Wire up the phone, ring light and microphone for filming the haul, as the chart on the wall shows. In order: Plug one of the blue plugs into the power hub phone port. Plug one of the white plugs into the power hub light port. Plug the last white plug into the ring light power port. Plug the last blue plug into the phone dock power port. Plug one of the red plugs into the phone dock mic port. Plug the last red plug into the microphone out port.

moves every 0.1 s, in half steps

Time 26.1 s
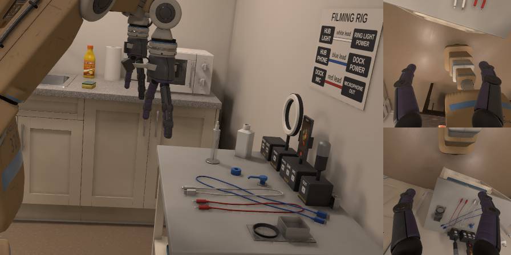C515 R487562469500600500459500591126t500426646i500574647e455495420 L464558542500600500541500409126t500575646i500426647e408498533

R497498497 L496498499
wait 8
Lt500499500i500501500
L493500507t500488500i500512500
L489500514i500512500
R497498500 L491498511t500489500i500511500
L494498503t500493500i500511500
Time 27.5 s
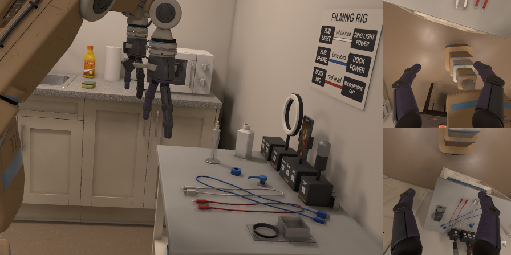C515 R487562469500600500459500591126t500426646i500574647e455495420 L463559544500600500541500409109t500563646i500437647e407497535

Lt500494500i500511500
Lt500495500i500511500
Lt500494500i500511500
Lt500493499i500511495
L494498497t500492500i500511491
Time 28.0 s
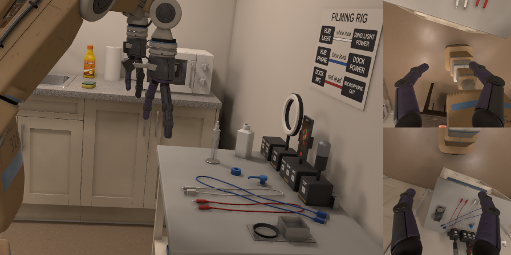C515 R487562469500600500459500591126t500426646i500574647e455495420 L463559544500600500541500409080t500552646i500456646e407497535

Lt500492499i500513484
L494496497t500492496i500510488
Lt500492493i500503493
Lt500492490i500502498
Lt500489488
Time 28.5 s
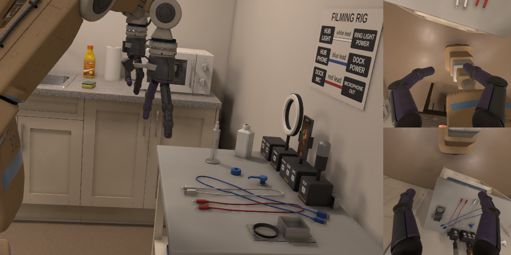C515 R487562469500600500459500591126t500426646i500574647e455495420 L463558544500600500541500409053t500539639i500469631e407497535

Lt500489497i500509497
Lt500502502i500501500
Lt500502498
L496500499t500501494
L499506496494498500500t500497495i500499500
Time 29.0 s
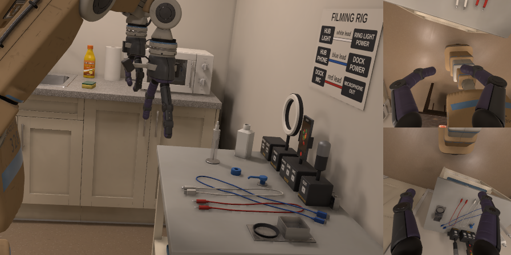C515 R487562469500600500459500591126t500426646i500574647e455495420 L463558544500600500541500409045t500533632i500471631e407497535

L500514492489492500500t500495500i500510497
L500522489483488503500t500499500i500499500e507512530
L500526486476484504500e507518538
L501530482469480506500t500501499e510528552
L504534479462474507500e510538564
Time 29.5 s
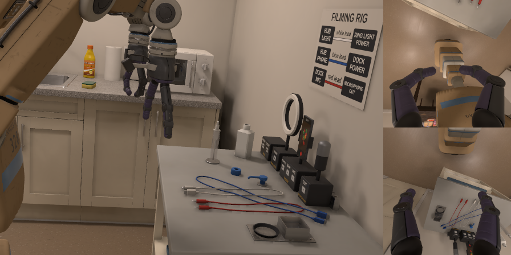C515 R487562469500600500459500591126t500426646i500574647e455495420 L464565540498598481552485416043t500531630i500471630e408501545

L504532479456468510500e507546575
L503530480450462513500e502556585
L501522487448456515500e495566589
L501516496443450520500e487578592
L501510510441446525500e474586593
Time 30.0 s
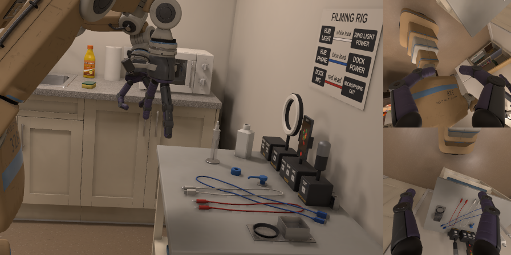C515 R487562469500600500459500591126t500426646i500574647e455495420 L466572535501579439581464454044t500531630i500470631e407517568

L500502528436442529500e460592590
L497496551435436534500e443600587
L491496576435434537500e428602580
L480502602436432541500e412598568
L463516624438428545500e394598558
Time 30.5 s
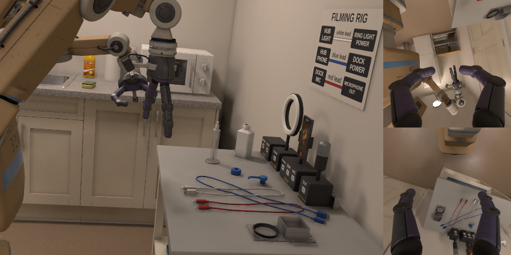C515 R487561469500600500459500591126t500426646i500574647e455495420 L466571548524542412597482517044t500531630i500470631e389542590

L440538644440426551500e377590543
L417562652446428556500e371568524
L393578648453430561500e371544507
L369584641457430562500
L352576630463432562500
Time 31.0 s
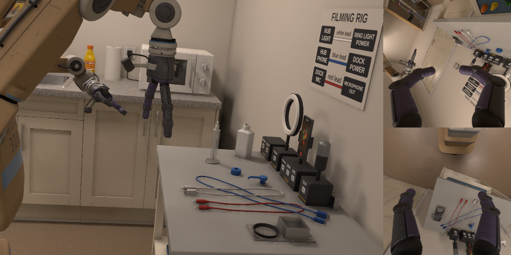C515 R487561469500600500459500591126t500426646i500574647e455495420 L445586589566524429556548568044t500531630i500470631e352558595

L338562618470432564500
L331540605474434562500e397448467
L336516587481438558500e417430461
L337502574487440558500e438422460
L333498564488442559500e459414462
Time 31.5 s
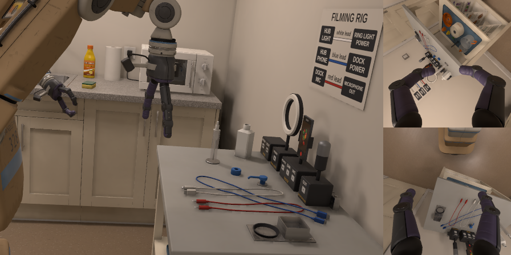C515 R487561469500600500459500591126t500426646i500574647e455495420 L397599623577556470469574560044t500531630i500470631e326543586

L324502550491446562500e479412465
L309506537493448564500e496414467
L292506523493450566500e509424472
L281498506494454568500e518434476
L296484491496460561500e521446482
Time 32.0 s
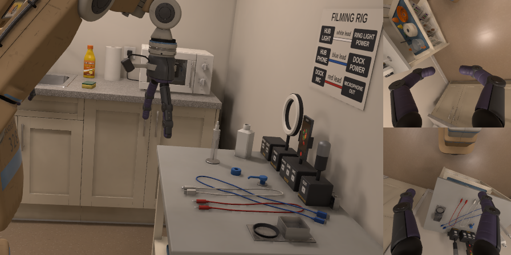C515 R487562469500600500459500591126t500426646i500574647e455495420 L344601633541591495413541526044t500531630i500470631e324522576

L316470482497466554500e521458487
L349462478498474544500e521466490
L383460476498480535500
L410462477498484530500
L434472481500488523500
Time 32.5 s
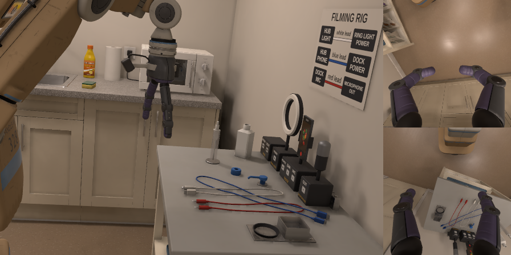C515 R487562469500600500459500591126t500426646i500574647e455495420 L306591629506600500400506503044t500531630i500470631e329512572

L462482487
L484492493500498506500
L494496494
L499498496
hold
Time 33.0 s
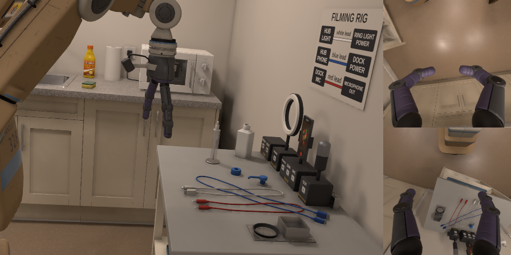C515 R487562469500600500459500591126t500426646i500574647e455495420 L301589628500600500400500500044t500531630i500470631e329511572

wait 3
L501496496
hold
L500496494
hold
hold
